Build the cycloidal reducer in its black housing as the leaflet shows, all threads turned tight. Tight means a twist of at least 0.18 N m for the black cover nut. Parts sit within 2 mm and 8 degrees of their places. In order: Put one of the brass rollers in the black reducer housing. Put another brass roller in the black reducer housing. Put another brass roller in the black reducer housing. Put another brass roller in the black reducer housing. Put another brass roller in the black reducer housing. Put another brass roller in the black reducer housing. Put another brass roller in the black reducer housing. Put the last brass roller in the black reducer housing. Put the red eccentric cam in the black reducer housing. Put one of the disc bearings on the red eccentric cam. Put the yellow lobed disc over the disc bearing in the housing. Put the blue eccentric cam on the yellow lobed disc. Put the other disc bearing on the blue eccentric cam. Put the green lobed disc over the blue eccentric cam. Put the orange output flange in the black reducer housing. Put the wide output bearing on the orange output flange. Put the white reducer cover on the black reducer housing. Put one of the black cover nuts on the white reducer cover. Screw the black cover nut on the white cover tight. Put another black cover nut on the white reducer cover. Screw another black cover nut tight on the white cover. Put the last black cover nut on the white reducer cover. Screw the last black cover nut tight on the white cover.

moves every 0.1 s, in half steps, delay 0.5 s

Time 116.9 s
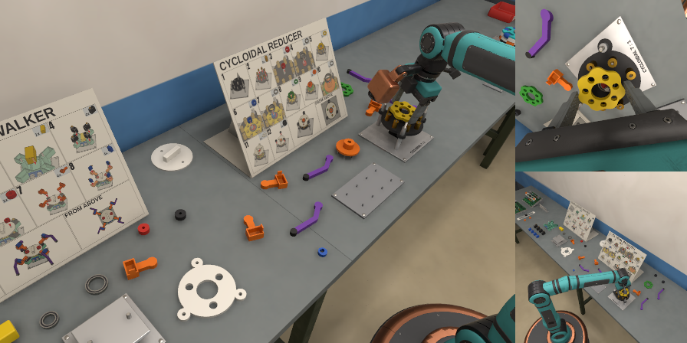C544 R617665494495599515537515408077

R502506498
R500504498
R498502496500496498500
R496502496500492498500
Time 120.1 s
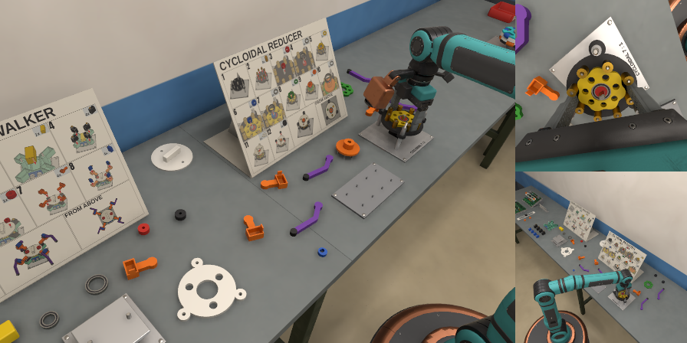C544 R617671493500600500537500407085

R500460498
R500432498
R500412496500502500500
R492410484500504500500
R483420470500506500500
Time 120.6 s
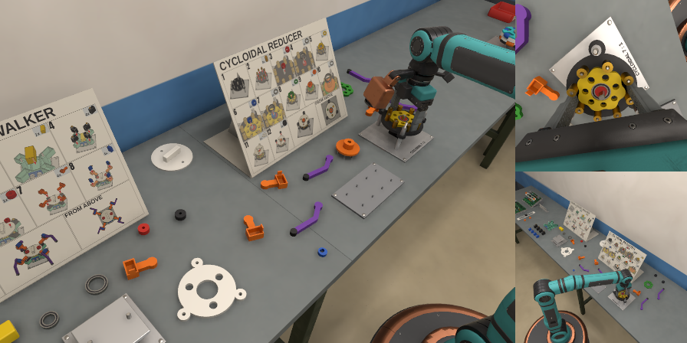C544 R617670493500600500537500407085

R467440445500508500500
R453458423500510500500
R436478397500512500500
R424494379500514500500
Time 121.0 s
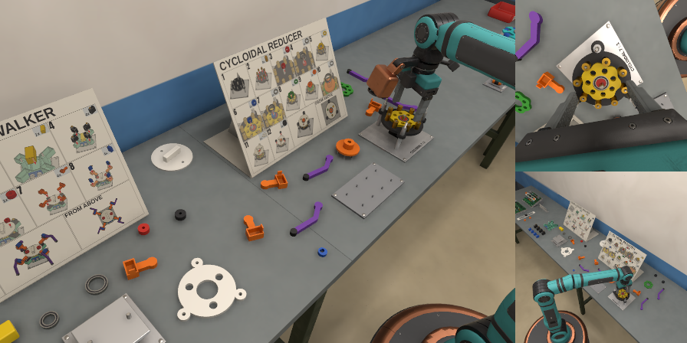C544 R616657492500600500536500407085

R416506367500518500500
R412514360500520500500
R410518358500522502500
R410520356500524502500
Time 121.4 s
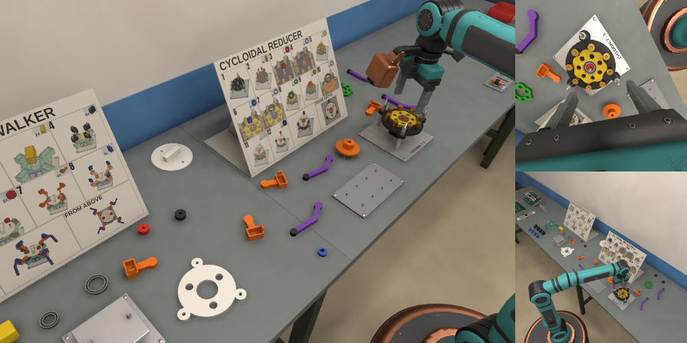C544 R608651479501600500531500405085

R410520356500524502500
R410520356498524502500
R410520356498524502500
R410520356498524502500
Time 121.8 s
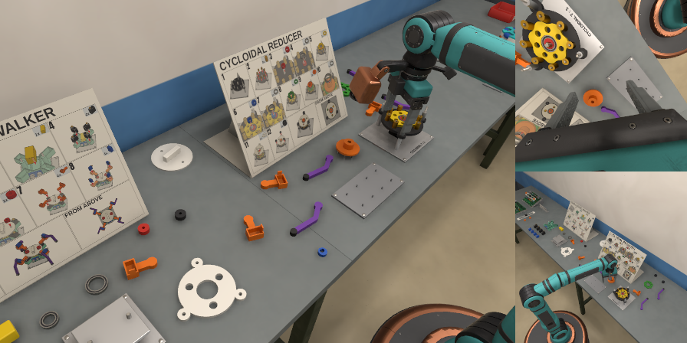C544 R596653460501600501521500402085

R411520354498524502500
R411520354498524502500
R410520356498522502500
R410522358498522502500
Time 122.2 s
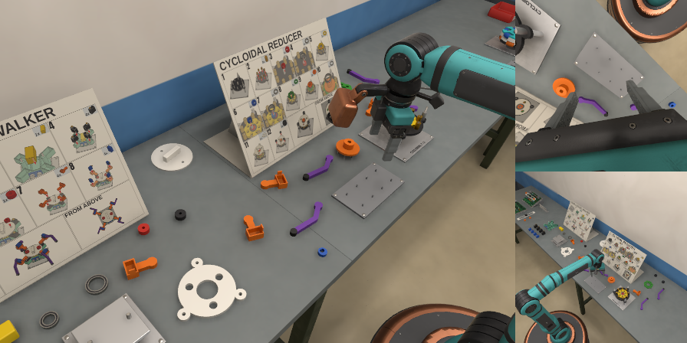C544 R581656437501600501508501400085

R414528364498520502500
R420536373500518502500
R434548391500514502500
R446556413498512502500
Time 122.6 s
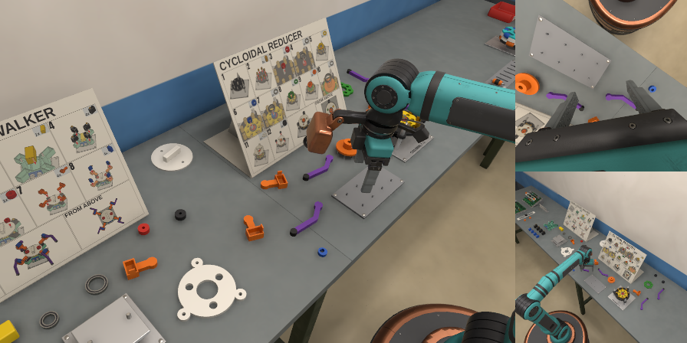C544 R565660411501600500493501400085

R465560441498510502500
R479554466
R492536484
R498518494
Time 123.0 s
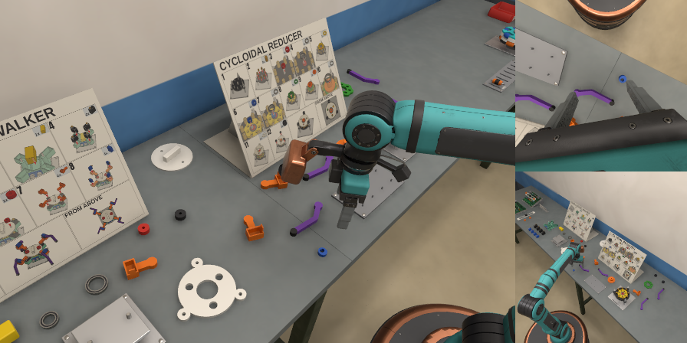C544 R552666391501600501483501401085

hold
hold
hold
R502498498
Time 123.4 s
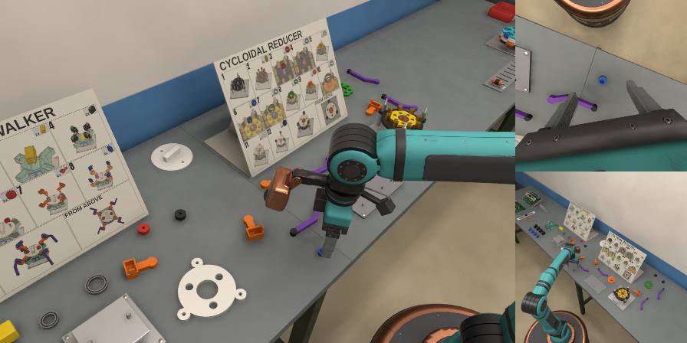C544 R549675386500600500480500402085

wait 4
R504502500500500500460
R504508500500500500460
R502516500500500500460
R502524498500500500465
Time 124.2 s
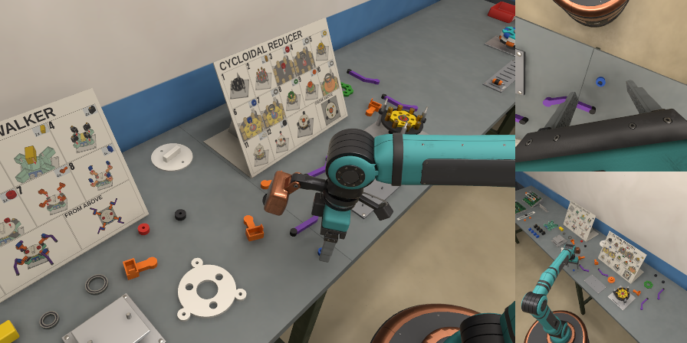C544 R548675385500600500480500402085

R502532498
R502536498
R502536500
R502530500
R502524500
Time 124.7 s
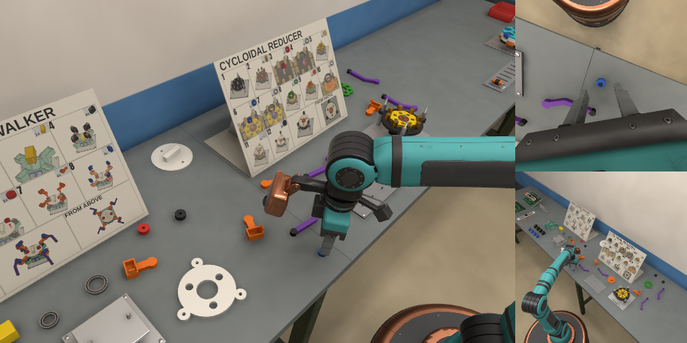C544 R549678385500600500480500402044

R502516498
hold
R502502498
hold
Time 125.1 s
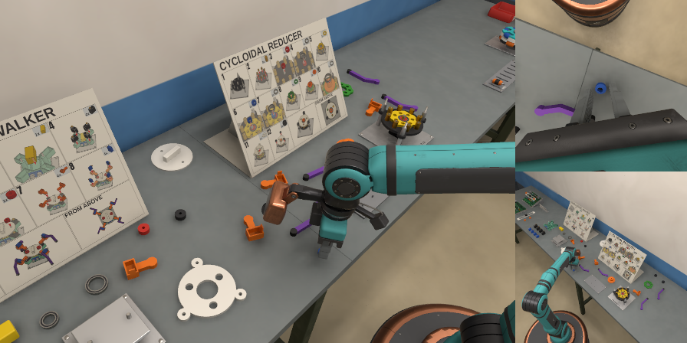C544 R549684386500600500480500402030

hold
hold
R502498500500500500470
hold
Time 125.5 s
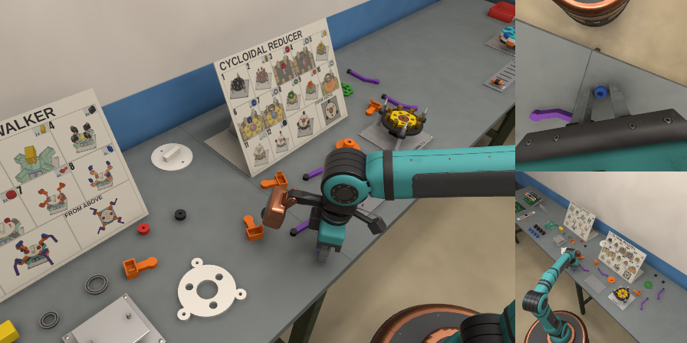C544 R549686385500600500480500402030

hold
hold
hold
hold
R502480498
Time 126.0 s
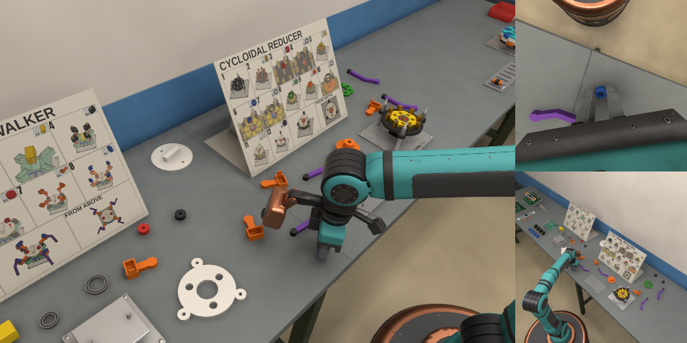C544 R549686385500600500480500402019

R502462498
R504434500500502500500
R506416502500504500500
R512410512500508500500
R520416526500512500500
R533428549500518500500
R549438571500524500500
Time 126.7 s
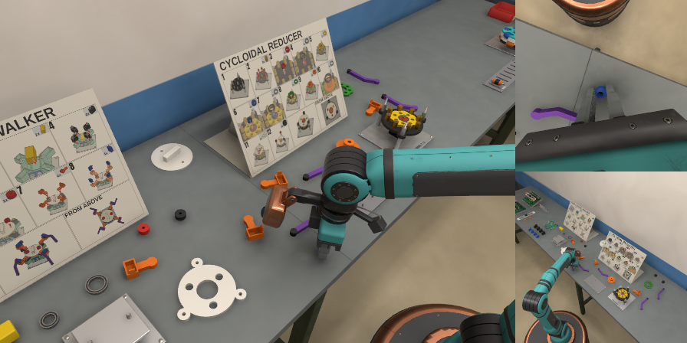C544 R549683385500600500480500402019

R564450595502530500500
R576460613502536500500
R584468625502542500500
R588474634502548500500
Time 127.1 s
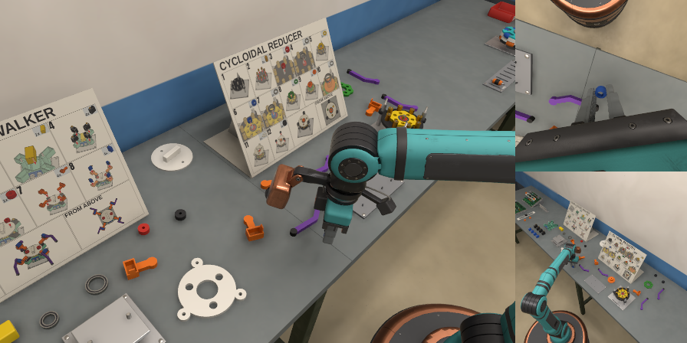C544 R550669388500600500475500403019

R592476636502550498500
R592478638502552498500
R592478640502554498500
R592478640502556498500
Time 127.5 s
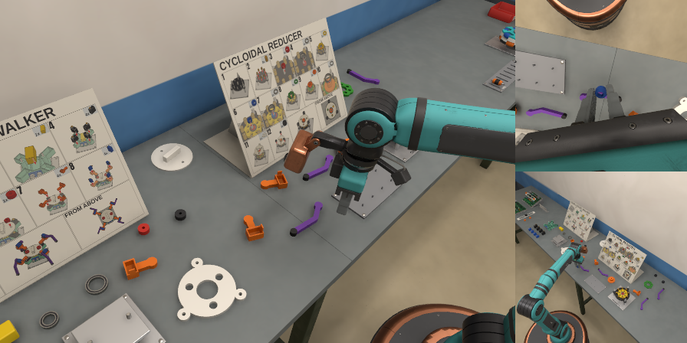C544 R560662403500600499459499409019

R594478640502556498500
R594480638502556498500
R594480638502554498500
R592480640502554498500
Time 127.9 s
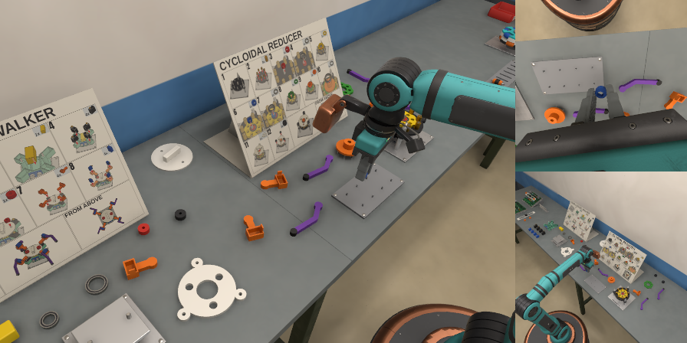C544 R576657428499600499432499427019

R592478640502552498500
R592480640502550498500
R590486634502544498500
R584496625502540498500
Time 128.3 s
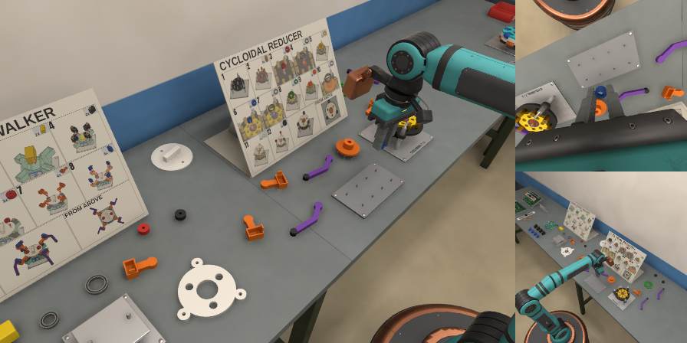C544 R589654448499600499414499448019

R572512609500532498500
R560526591500526498500
R543548565500520500500
R527562540502516500500
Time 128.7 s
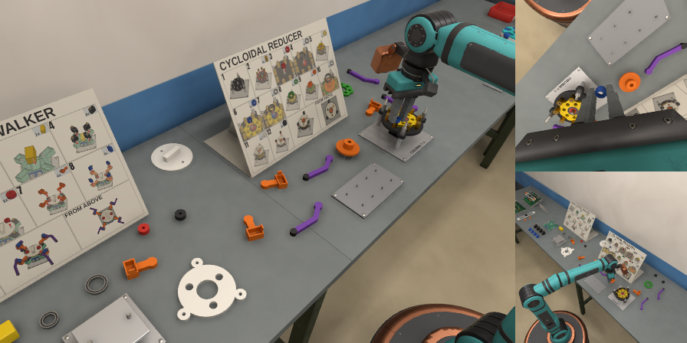C544 R603651471499600499403499475019

R514566518
R506558506
R502538500
hold
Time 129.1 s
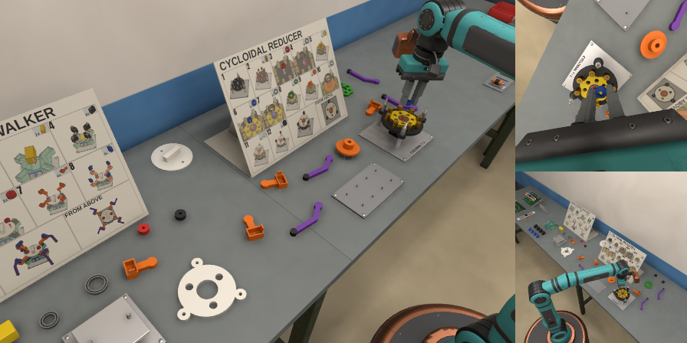C544 R614653488500600499400499493019

hold
hold
hold
hold
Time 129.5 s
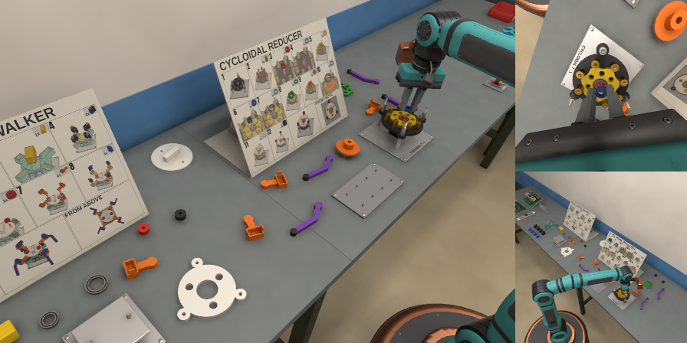C544 R617664492499600500400499499019

hold
hold
R498498498
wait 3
R500500498500502500500
R500502498
R500506498
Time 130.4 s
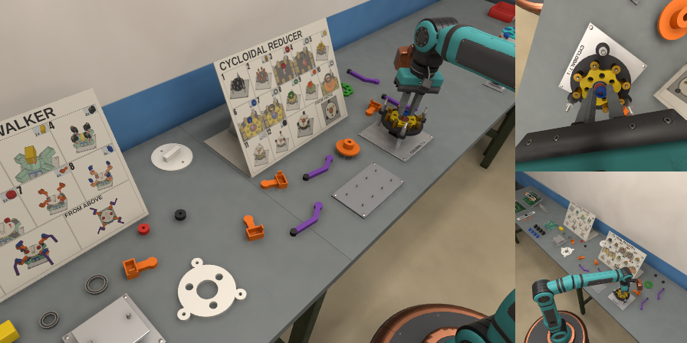C544 R617665492499600500400499499019

R500506498
R500508498
R502508498
R500512498
R500514498
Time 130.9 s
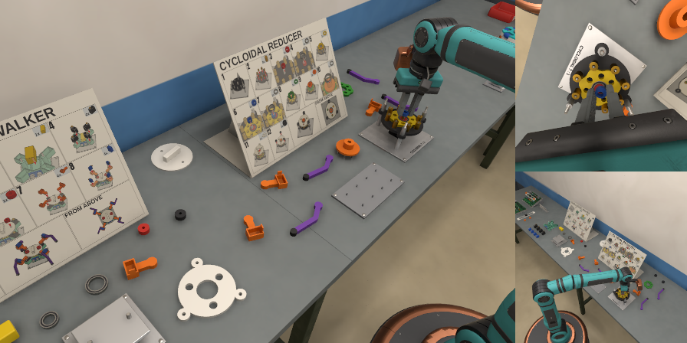C544 R617666492499600500400499500019

R500512498
R500508498
R500504498
hold
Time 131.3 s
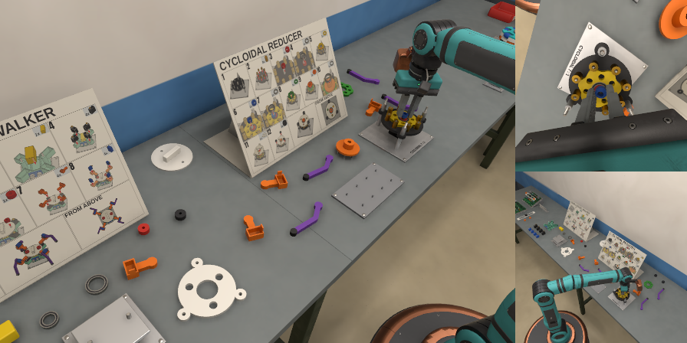C544 R617667492500600500400500500019

hold
R500500498500500500510
R500500498500500500508
hold
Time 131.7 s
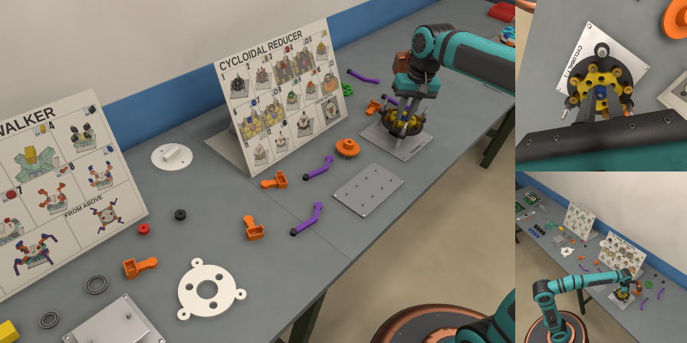C544 R617669492500600500400500500019

hold
hold
hold
R500480498
R500462498
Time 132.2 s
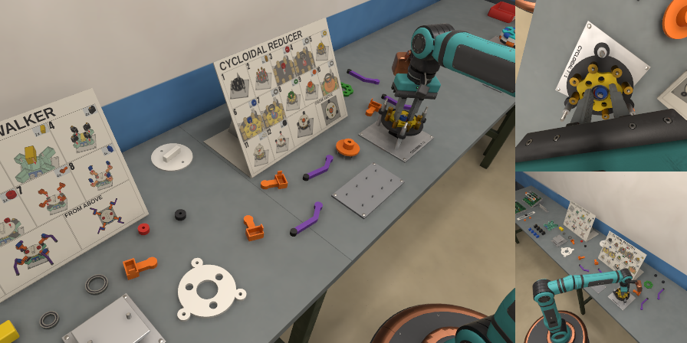C544 R617669492500600500400500500027

R500434498
R496418494
R484416486500502500500
R470426473
R449444459500504500500
R427458443
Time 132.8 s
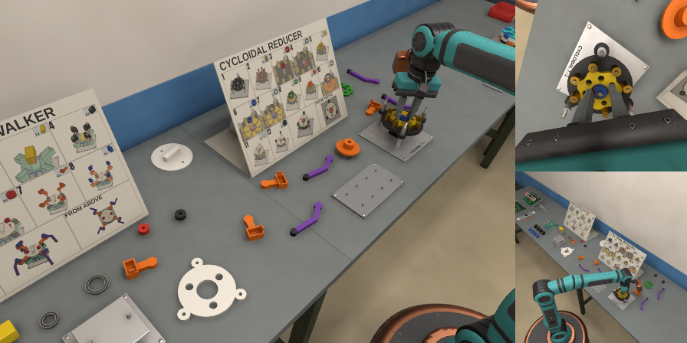C544 R617666492500600500400500500027

R403476426500504500500
R386488412500504500500
R374498404500504500500
R370504400500506500500
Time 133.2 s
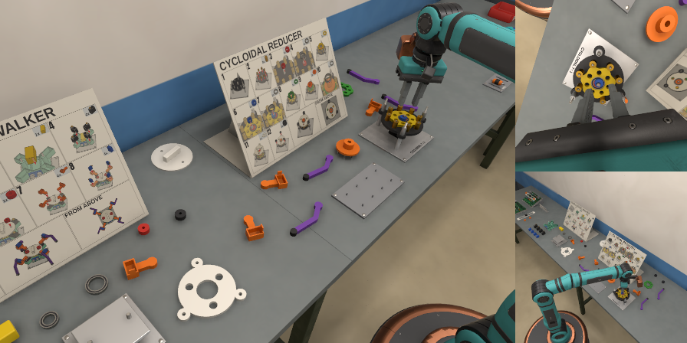C544 R614654490500600500400500500027

R368508398500506502500
R368510398500506502500
R368510398498506502500
R368510398498506502500
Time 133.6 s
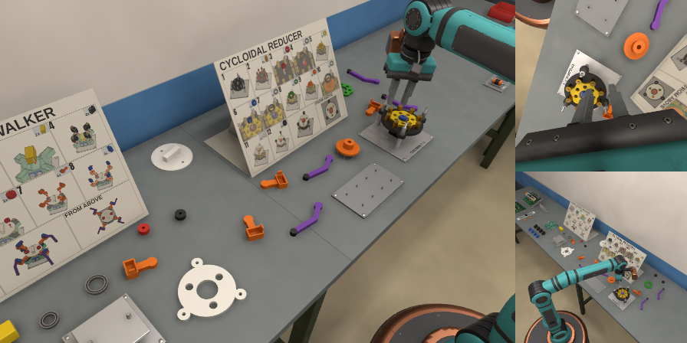C544 R598650478500600500400500503027

R368510400498506502500
R368508398500506502500
R368508398500508502500
R368508398498508502500
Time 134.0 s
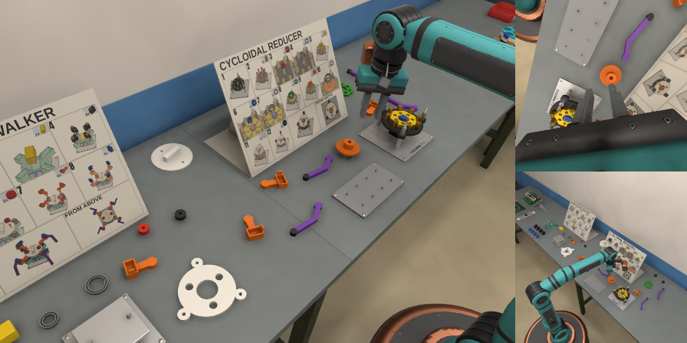C544 R574651460500600501400500506027

R368510398498508502500
R368510398498508502500
R368510398
R368510400498506500500
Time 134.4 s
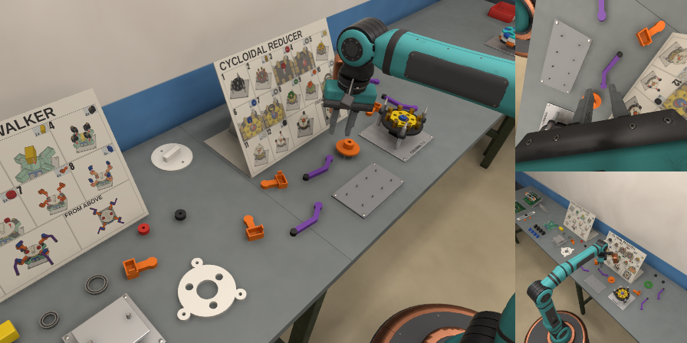C544 R552653444500600501400500510027

R368508400498508500500
R368508400500508502500
R368508398500508502500
R368510398500508502500
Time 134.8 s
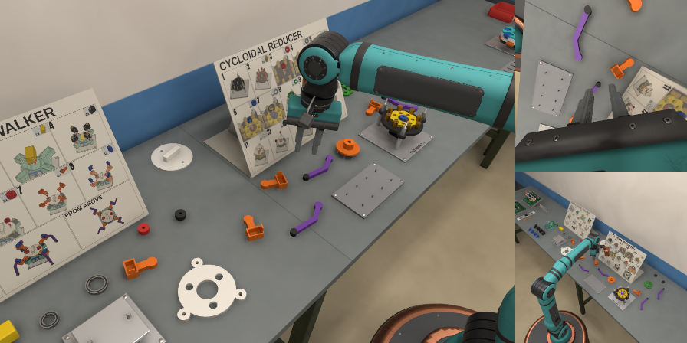C544 R531655427500600501401500514027

R368510400498508502500
R368510400498508502500
R370510400498506502500
R370510400498506500500
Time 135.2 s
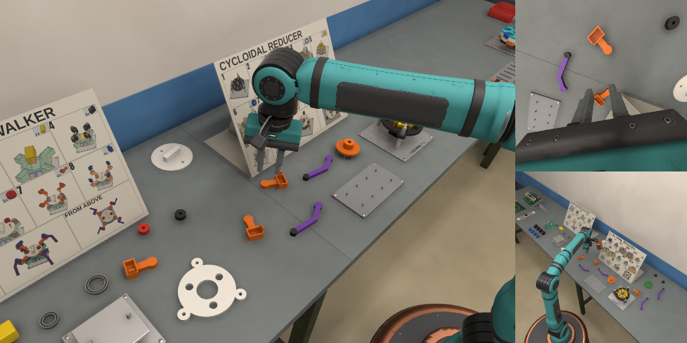C544 R512656413500600501402500518027

R370510400498506500500
R368508400498508500500
R370508400
R370508398500506502500
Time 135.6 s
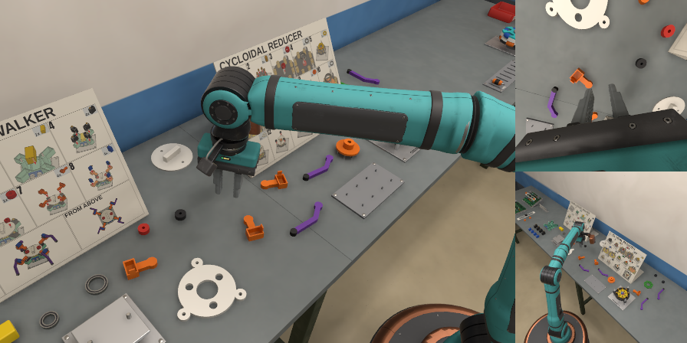C544 R487658395500600501403500523027

R372508400500506502500
R372508400500506502500
R370510400498506502500
R372512400
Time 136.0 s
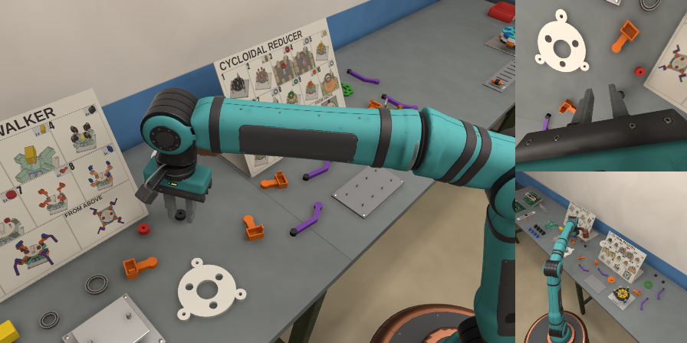C544 R468660380501600500403501526027

R380520406498504500500
R389526414500504500500
R407540428
R427548443500504502500
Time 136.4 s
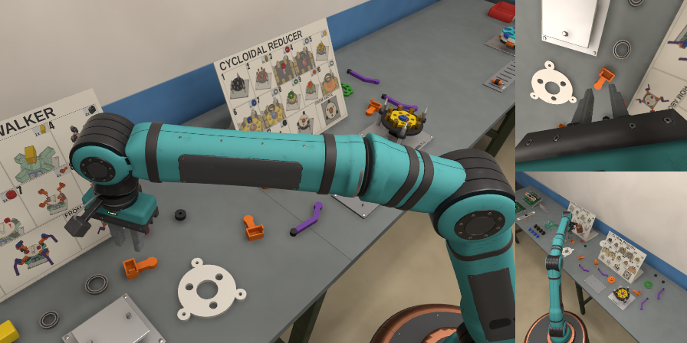C544 R444662362500600501404500529027

R453552461
R474548478
R490532488
hold
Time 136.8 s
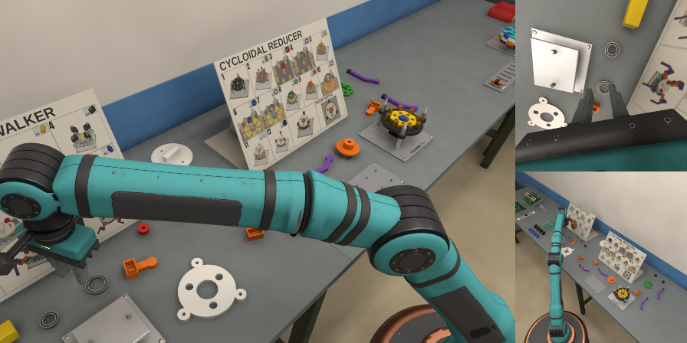C544 R425666347501600500405500532027

R500504498
hold
R502498500
hold
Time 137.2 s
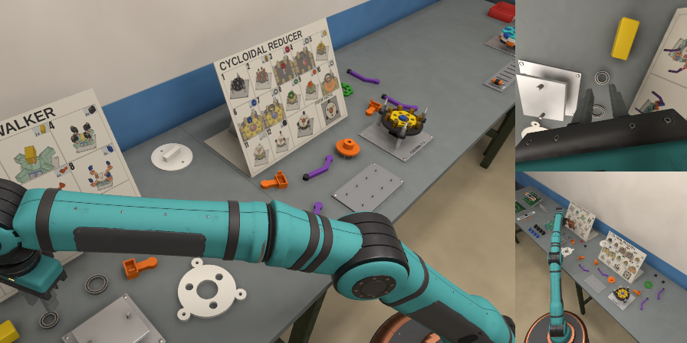C544 R419674343500600500406500533027

hold
hold
R504496500
R506496500
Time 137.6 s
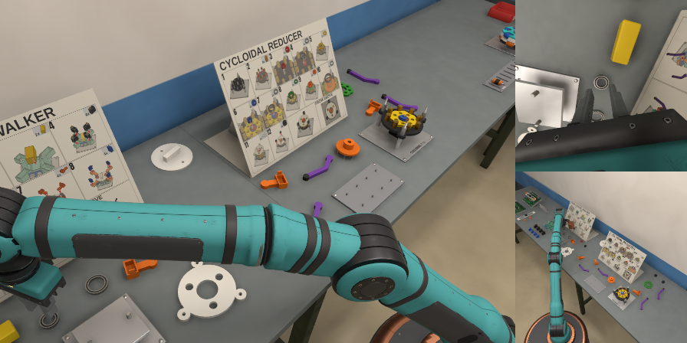C544 R418675342500600500406500533027

hold
R504496500
hold
R502496500
hold
R502502500500500500515
R502512500
R502526500
R502536500
R502538498
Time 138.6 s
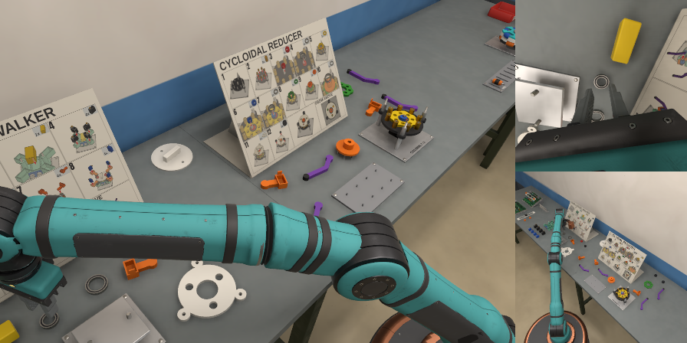C544 R418675343500600500406500533027

R502536498
R502530498
R502522500
R502514500
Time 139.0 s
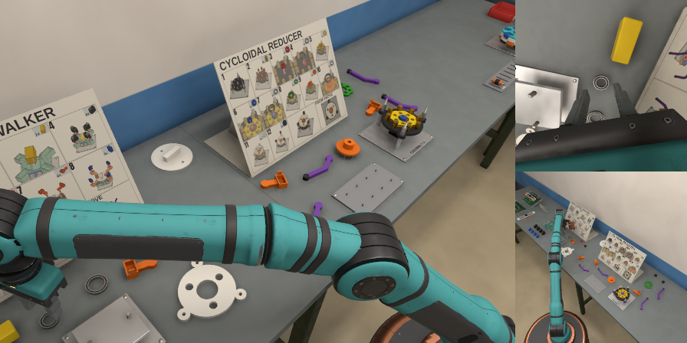C544 R418678343500600500406500533042

hold
hold
hold
hold
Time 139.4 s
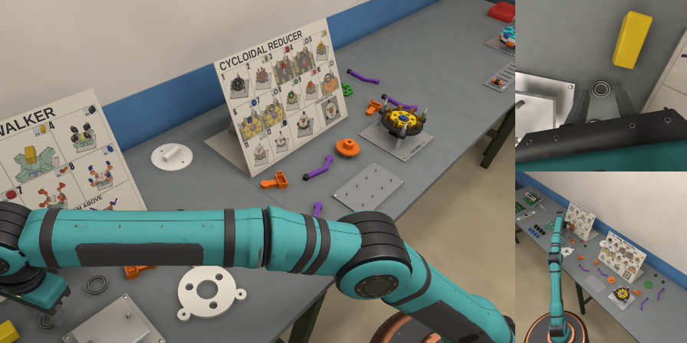C544 R418684343500600500406500533042

R504496498500500500460
R504496498500500500460
R504496500500500500469
R502496500
hold
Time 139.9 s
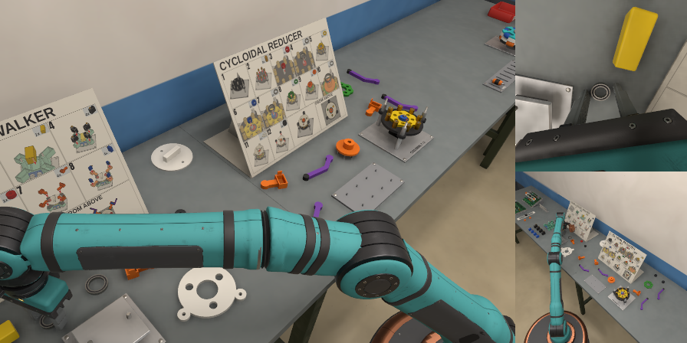C544 R418686343500600500406500533042

hold
hold
R502480498
R504460498
R504430500
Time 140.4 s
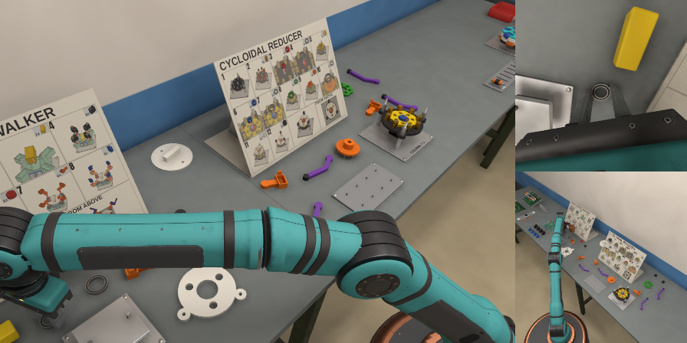C544 R418686343500600500406500533031

R508410502
R516408510500496500500
R530418521500494500500
R551432537500492502500
R575442551498492502500
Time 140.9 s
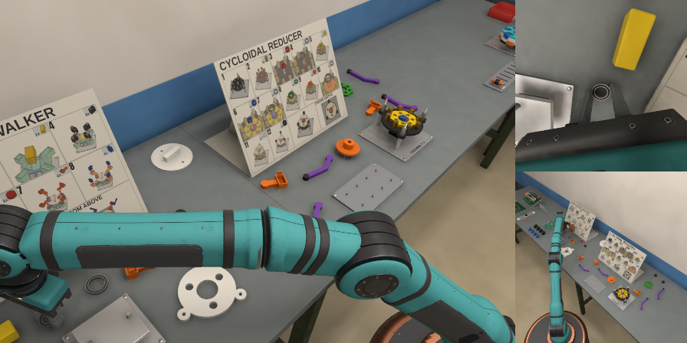C544 R418683343500600500406500533031

R599454570498488502500
R617466584498486502500
R628476594500484502500
R634482596500484502500
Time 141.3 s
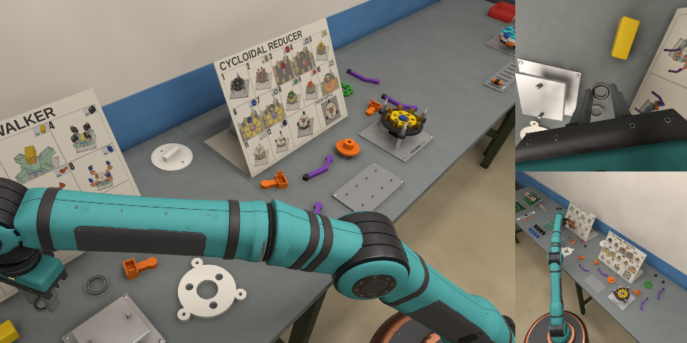C544 R420669345500600500405500531031

R636484598500482502500
R636486598500480502500
R634486598500480502500
R634486598500480502500
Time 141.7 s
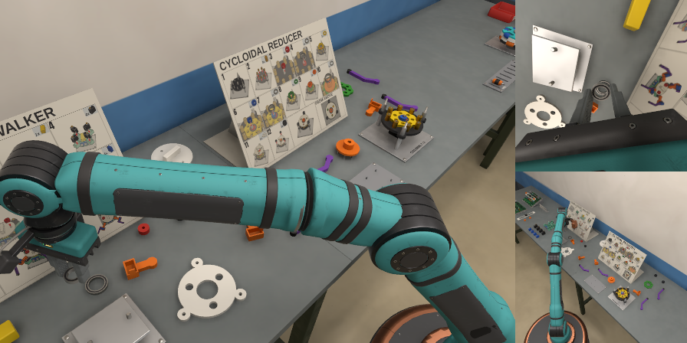C544 R438662358499600498403499523031

R634486596500478502500
R634486596500478502500
R636484596500478502500
R636484598500478502500
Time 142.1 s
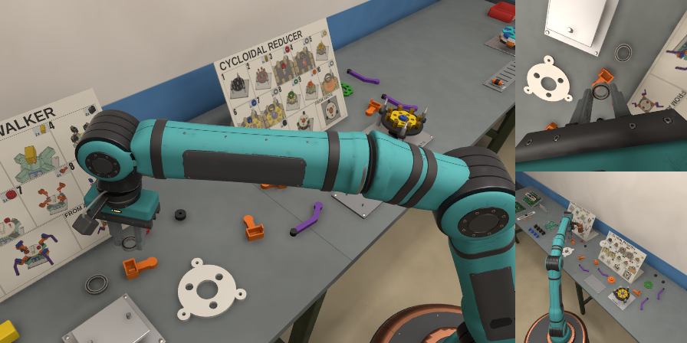C544 R460660375497600498401498513031

R636486598500476502500
R634486598500476502500
R634486598500476502500
R634486598500476502500
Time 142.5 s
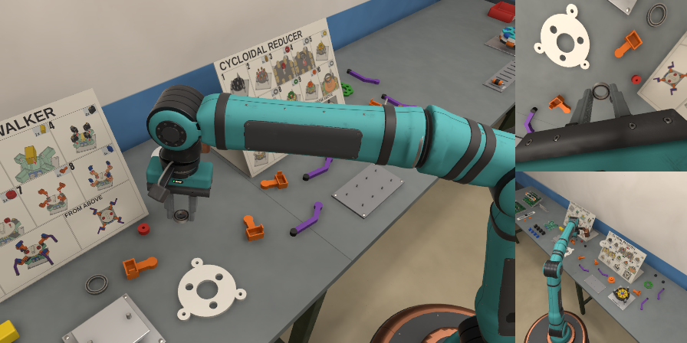C544 R479659389497600497400497502031

R634486598502476502500
R634486596502476502500
R636486596502476504500
R636486598500476504500
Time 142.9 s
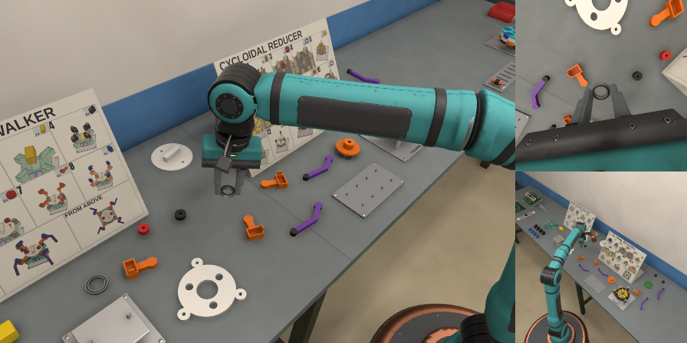C544 R501657405496600495401495489031

R636486598500476502500
R634486598500476502500
R634486598502476502500
R634486598502478502500
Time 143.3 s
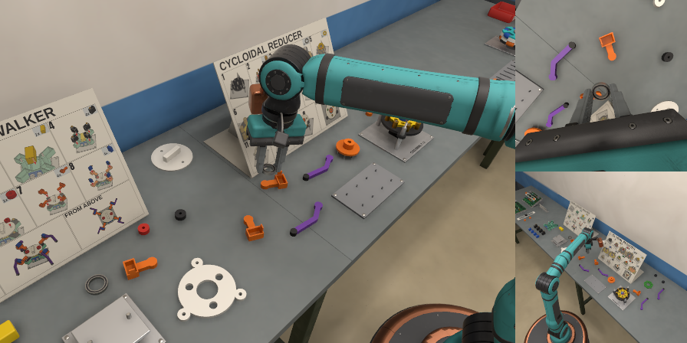C544 R522655421495600495403493475031

R634486598502478502500
R634486598502478502500
R634486600500478502500
R636486600500480502500
